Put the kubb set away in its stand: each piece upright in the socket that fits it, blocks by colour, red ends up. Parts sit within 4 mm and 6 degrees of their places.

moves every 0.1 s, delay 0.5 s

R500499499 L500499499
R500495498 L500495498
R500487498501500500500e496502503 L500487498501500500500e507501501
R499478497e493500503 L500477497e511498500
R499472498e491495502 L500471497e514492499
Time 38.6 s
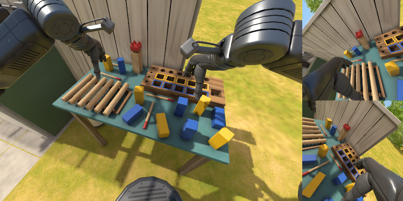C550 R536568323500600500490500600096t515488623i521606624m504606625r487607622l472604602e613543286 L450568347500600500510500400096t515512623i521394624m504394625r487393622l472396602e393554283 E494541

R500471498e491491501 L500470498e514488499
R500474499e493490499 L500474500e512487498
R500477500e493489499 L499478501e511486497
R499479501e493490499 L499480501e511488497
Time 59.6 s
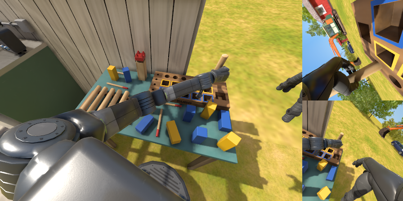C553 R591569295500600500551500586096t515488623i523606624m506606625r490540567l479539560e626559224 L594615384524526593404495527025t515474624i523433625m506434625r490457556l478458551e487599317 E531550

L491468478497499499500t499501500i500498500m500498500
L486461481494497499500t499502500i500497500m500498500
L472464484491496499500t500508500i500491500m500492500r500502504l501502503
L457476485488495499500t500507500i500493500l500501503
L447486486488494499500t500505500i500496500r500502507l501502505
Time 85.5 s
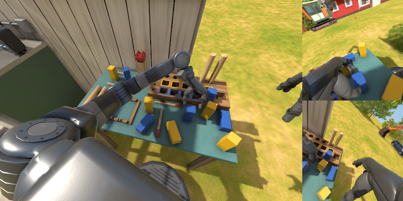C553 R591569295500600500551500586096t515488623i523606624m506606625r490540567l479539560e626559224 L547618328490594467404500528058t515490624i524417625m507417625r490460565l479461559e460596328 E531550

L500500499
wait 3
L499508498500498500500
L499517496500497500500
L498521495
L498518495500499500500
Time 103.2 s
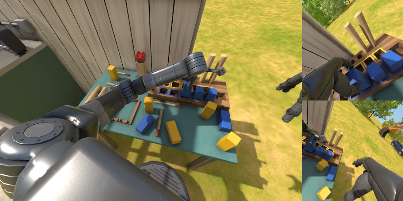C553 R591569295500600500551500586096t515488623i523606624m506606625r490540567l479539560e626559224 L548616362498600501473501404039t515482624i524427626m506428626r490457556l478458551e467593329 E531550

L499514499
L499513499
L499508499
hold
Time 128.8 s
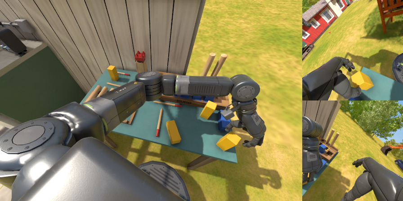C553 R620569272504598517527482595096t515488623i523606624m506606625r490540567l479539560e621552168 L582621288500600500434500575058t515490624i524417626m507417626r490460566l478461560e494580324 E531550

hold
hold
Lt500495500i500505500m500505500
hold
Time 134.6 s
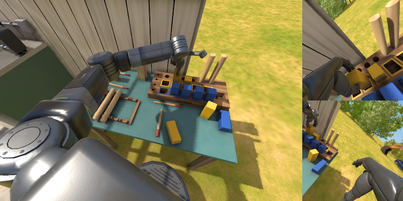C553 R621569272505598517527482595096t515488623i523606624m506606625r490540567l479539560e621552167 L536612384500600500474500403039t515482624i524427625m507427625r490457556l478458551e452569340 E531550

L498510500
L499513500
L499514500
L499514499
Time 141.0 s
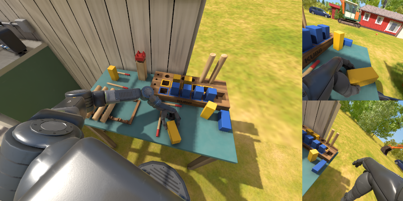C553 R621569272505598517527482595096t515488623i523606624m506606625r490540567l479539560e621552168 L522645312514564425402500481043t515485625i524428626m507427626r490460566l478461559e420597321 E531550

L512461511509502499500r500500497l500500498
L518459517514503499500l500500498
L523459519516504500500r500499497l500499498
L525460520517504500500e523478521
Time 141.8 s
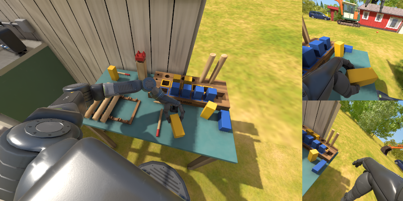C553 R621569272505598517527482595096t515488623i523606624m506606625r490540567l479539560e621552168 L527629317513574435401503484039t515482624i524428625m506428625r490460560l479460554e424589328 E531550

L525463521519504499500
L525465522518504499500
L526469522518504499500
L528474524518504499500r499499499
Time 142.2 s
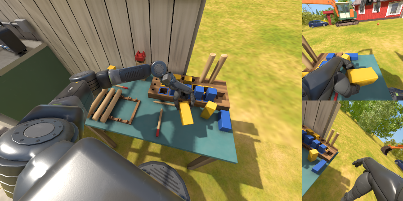C553 R620569272505598517527482595096t515488623i523606624m506606625r490540567l479539560e621552167 L538614327510589455401507491039t515482624i524428625m506428625r490459557l478459552e434580335 E531550

L529479525518504500500e532478505
L531484527519504499500
L533488528519504499500
L534494529519504499500
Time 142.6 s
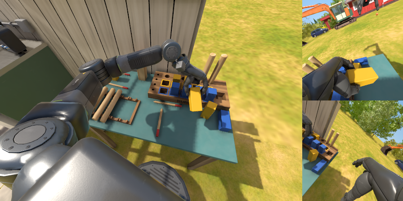C553 R620569272505598517527482595096t515488623i523606624m506606625r490540567l479539560e621552167 L549599336509597479400510500039t515482624i524428625m506428625r490458556l478458551e447571339 E531550

L534497529518504499500
L532501529518504499500
L530505527519504499500
L526512523519504499500
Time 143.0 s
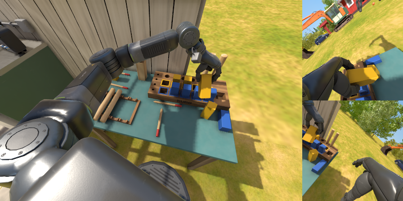C553 R620569272505598517527483595096t515488623i523606624m506606625r490540567l479539560e621552167 L562592348509599504401509508039t515482624i524428625m506428625r489457556l478458551e461564340 E531550

L521519518519504498500e517505494
L513529511518504498500e507511496
L506539505518504498500
L501543499515503499500
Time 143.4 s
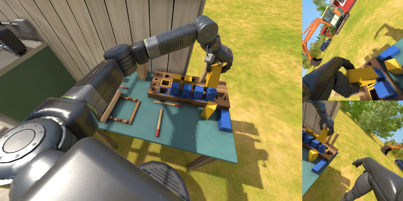C553 R620569272505598517527483595096t515488623i523606624m506606625r490540567l479539560e621552167 L576592361511595529401506516039t515482624i524428625m506428625r489457556l478458551e474561338 E531550

L499538498510502499500
L499525498506501499500
L498512499
hold
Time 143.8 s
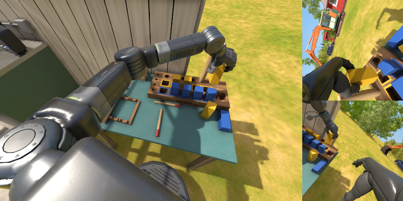C553 R620569272504598517527482595096t515488623i523606624m506606625r490540567l479539560e621552168 L584601369514584552403503523039t515482624i524428625m506428625r489457556l478458551e478566336 E531550

Lt500478495
hold
L499499500500501501500
L499502500499501502500
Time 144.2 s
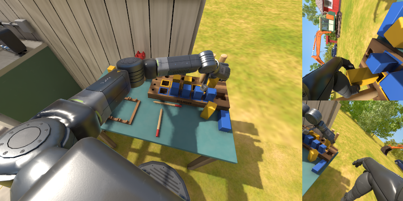C553 R620569272504598517527483595096t515488623i523606624m506606625r490540567l479539560e621552167 L585615369517576562403500525039t515482624i524428625m506428625r489457556l478458551e477573335 E531550

L500504499498501502500
L499506499
L499506499
L498507500
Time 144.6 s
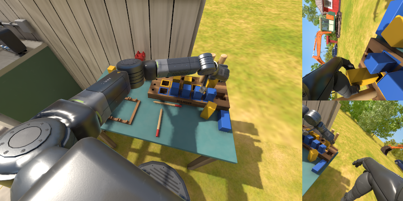C553 R620569272504598517527482595096t515488623i523606624m506606625r490540567l479539560e621552167 L585615369517576562403500526039t515482624i524428625m506428625r489457556l478458551e477573335 E531550

L499506500
L499504500
hold
hold
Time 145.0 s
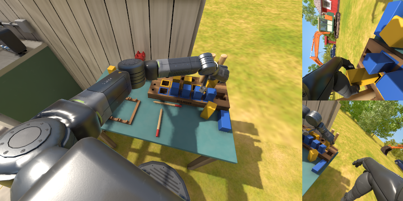C553 R620569272504598517527482595096t515488623i523606624m506606625r490540567l479539560e621552167 L585617369516578561404499527039t515482624i524428625m506427625r489457556l478458551e478573334 E531550

hold
hold
hold
L498498500
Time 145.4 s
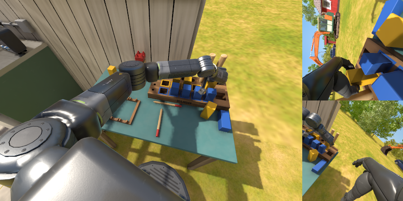C553 R620569272504598517527482595096t515488623i523606624m506606625r490540567l479539560e621552167 L585620369516578561404499527039t515482624i524428625m506427625r489457556l478458551e478574334 E531550

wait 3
L498502499
L498506499
L499512499
L499514500
L499515499
L498512500
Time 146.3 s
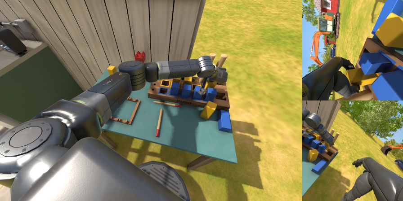C553 R620569272504598517527482595096t515488623i523606624m506606625r490540567l479539560e621552168 L585620369516578561404499527039t515482624i524428625m506427625r489457556l478458551e478575334 E531550

L498507499t502478495
L499502499
hold
hold
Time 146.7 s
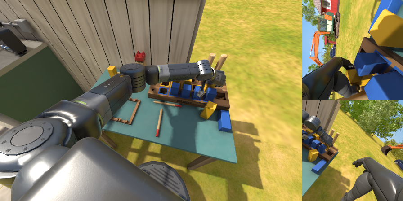C553 R620569272504598517527482595096t515488623i523606624m506606625r490540567l479539560e621552167 L585626369516578561404499527039t515482624i524428625m506427625r489457556l478458551e479577333 E531550

hold
L499498500t501489498i499506499m500505499
L499495499t501500500i500501500m500501500
L498485498t500501500i500499500m500499500
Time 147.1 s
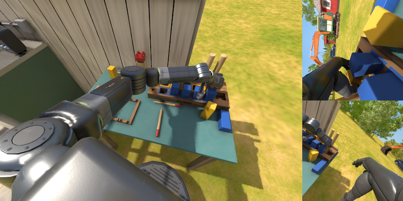C553 R620569272504598517527482595096t515488623i523606624m506606625r490540567l479539560e621552168 L585628369516578561404499527039t515482624i524428625m506428625r489457556l478458551e479579332 E531550

L495474497t500501500i500498500m500498500e495486507
L484468501t499501500i500497500m500497500
L471468506t499502500i500497500m500497500
L458473513499500500500t499507500i500491500m500491500r500501504l501502502
L450479517t500512500i500487500m500487500r500501503l500501503
L448482519t500509500i500489500r500502507l501502505
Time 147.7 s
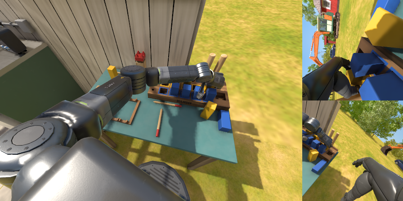C553 R620569272504598517527483595096t515488623i523606624m506606625r490540567l479539560e621552167 L585625368516578561404499527043t516485624i524426625m506426626r489457556l478458551e478576333 E531550

L450483519499500501500i500495500r500501504l500501503
L450483519
L449483519498500500500r500500502l500500502e456487501
L448483519e456488498
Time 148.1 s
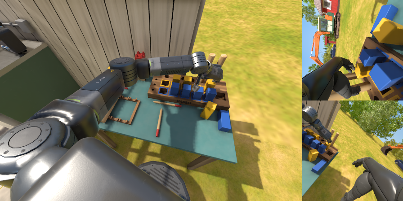C553 R620569272504598517527482595096t515488623i523606624m506606625r490540567l479539560e621552168 L572613372516578560404499527054t515489624i524419626m507420626r490458558l478459552e462571339 E531550

L448483520r500500502e460489496
L449483519499500500500r500500502l501500502e461490493
L449484519
L449483519r500500502
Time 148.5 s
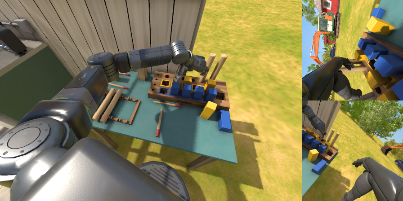C553 R620569272504598517527482595096t515488623i523606624m506606625r490540567l479539560e621552167 L552606380515579560404498527069t515496624i524411626m507411626r490459562l478460556e444567340 E531550

L449483519499501501500l501501501
L449483519
L450484519499500500500
L450484519
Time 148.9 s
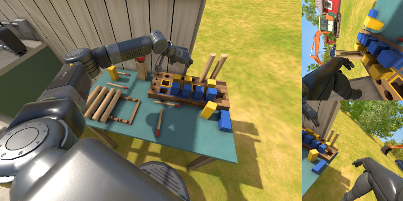C553 R621569272504598517527482595096t515488623i523606624m506606625r490540567l479539560e621552167 L531600387516580558404499527070t515496624i524411626m507411626r490460565l478460558e428562338 E531550

L450484519499500500500
L449483519e482490491
L450485519498500500500
L454494517
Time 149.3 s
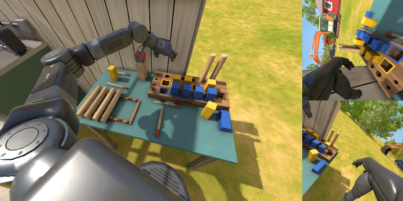C553 R621569272504598517527482595096t515488623i523606624m506606625r490540567l479539560e621552167 L511593396516580558404499528070t515496624i524411626m507411626r490460566l479461560e416560333 E531550

L462507515
L477519511
L493524507499500501500
L501517503
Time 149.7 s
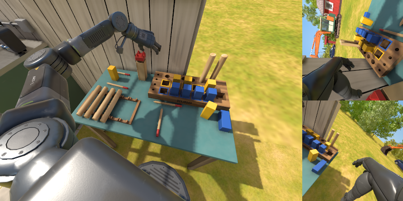C553 R621569272505598517527482595096t515488623i523606624m506606625r490540567l479539560e622552167 L490586403516581557404500528070t515496624i524411626m507411626r490460566l479461560e408557329 E531550

hold
hold
L500499499
hold
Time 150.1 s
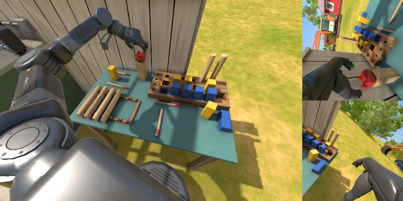C553 R621568272505598517527482595096t515488623i523606624m506606625r490540567l479539560e622552167 L477591409517582555404500528070t515496624i524411626m507411626r490460566l479461560e407559328 E531550

hold
hold
L501500500
hold
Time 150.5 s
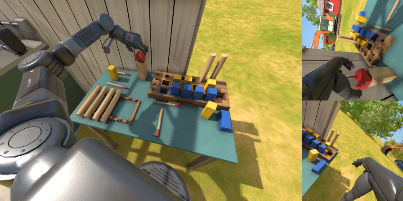C553 R621569272505598517527482595096t515488623i523606624m506606625r490540567l479539560e622552167 L477594410516582555404500528070t515496624i524411626m507411626r490460566l479461560e407560328 E531550

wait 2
L502508502501499500500
L503517505501498500500
L503521507
L502517507
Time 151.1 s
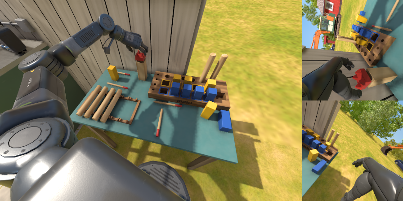C553 R621569272505598517527482595096t515488623i523606624m506606625r490540567l479539560e622552167 L478594410516582555404500528070t515496624i524411626m507411626r490460566l479461560e407560328 E531550

L502514505
L501510504
L500505502
hold
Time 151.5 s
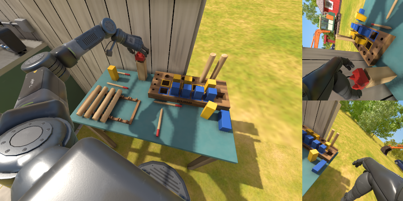C553 R621569272505598517527482595096t515488623i523606624m506606625r490540567l479539560e622552167 L478600412515582556404500526070t515496624i524411626m507411626r490460566l479461560e409562329 E531550

hold
hold
hold
Lt500494500i500504500m500505500
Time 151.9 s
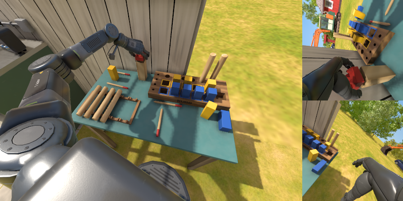C553 R621569272505598517527482595096t515488623i523606624m506606625r490540567l479539560e622552167 L479604413515582556404500526070t515496624i524411626m507411626r490460566l479461560e411564330 E531550

hold
Li500504500m500505500
Lt500495500i500504500m500505500
Lt500495500i500504500m500505500
Li500504500m500505500
Lt500501500i500505500m500505500
Lt500501500i500505500m500501500
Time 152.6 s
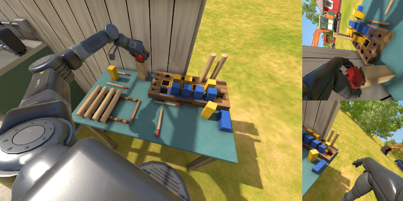C553 R621569272505598517527482595096t515488623i523606624m506606625r490540567l479539560e622552167 L479604413515582556404500526061t515491624i524414626m507416626r490460566l479461560e411564330 E531550

Li500505500
Lt500499500i500501500m500502499
Lt501488499i499504499m500506498r500500498l500500499
Lt501478497i499509498m500511497r500500497l500500497
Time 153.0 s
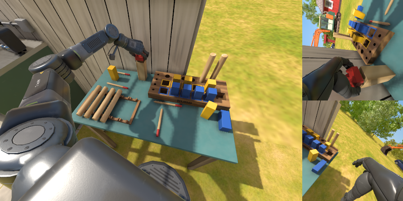C553 R621569272505598517527482595096t515488623i523606624m506606625r490540567l479539560e622552167 L479604413515582556404500526053t515488624i524419626m507420626r490460566l479461560e411564330 E531550

Lt502472495i499513498m499513497l501500497
Lr500500497
L500492499t502473495i499514498m499514497r500500497l501499497
L500479499
L504465498t501473495r500500497l500500498e500486502
L511456494r500499497l500500498e502484503
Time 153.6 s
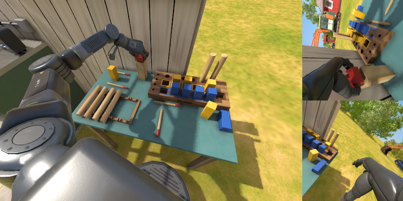C553 R621569272505598517527482595096t515488623i523606624m506606625r490540567l479539560e622552167 L479604413515582556404500526050t515487624i524422625m507422625r490460564l479461558e411564330 E531550

L522456488e504484504
L534462482r500499497l500499498
L542469479
L545471478
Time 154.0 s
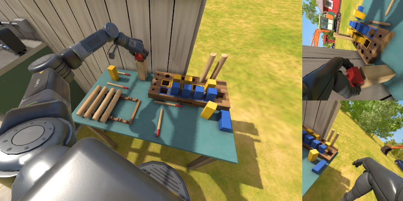C553 R621569272505598517527483595096t515488623i523606624m506606625r490540567l479539560e622552167 L479600413515582556404500526049t516487624i524423625m506423625r490460561l479460555e411562330 E531550

L545472478r500499499l500499499
L546471477
L545472477e523486510
L544472477t500472495r500499499l500499499e524485509
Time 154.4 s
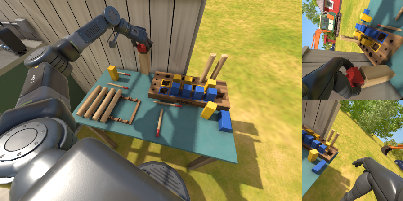C553 R621569272505598517527483595096t515488623i523606624m506606625r490540567l479539560e622552167 L490584408515582556404500526049t516487624i524423625m506423625r490459558l479460553e414557332 E531550

L545473477500500499500e527485509
L546475476
L547478476
L548481476
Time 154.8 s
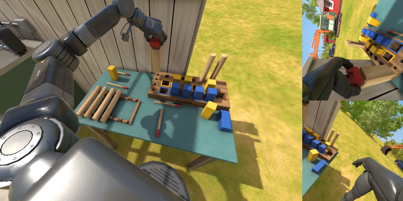C553 R621569272505598517527483595096t515488623i523606624m506606625r490540567l479539560e622552167 L508573399515582556404500526049t516487624i524423625m506423625r490458557l478459551e422552336 E531550

L549485476
L548489476e537488503
L548493475e538487501
L549496475
